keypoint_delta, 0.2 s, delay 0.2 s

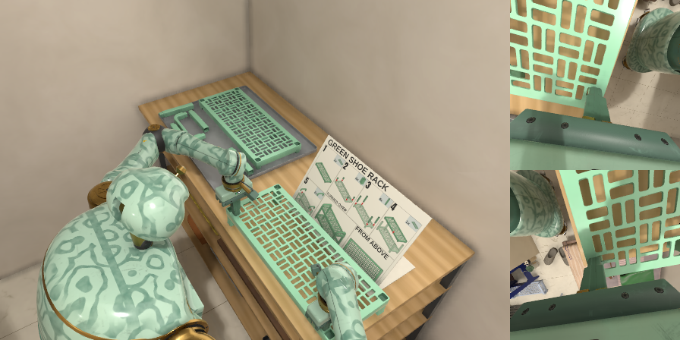R 171 961 453, -2 100 1, 84 1 54, 0. L -71 961 837, 2 100 -2, -83 0 -55, 0. Base. Camera 1825, -1 68 73, 100 1 0

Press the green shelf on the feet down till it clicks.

R501504500496500498503500503 L501504500496501497503501502 B500500500
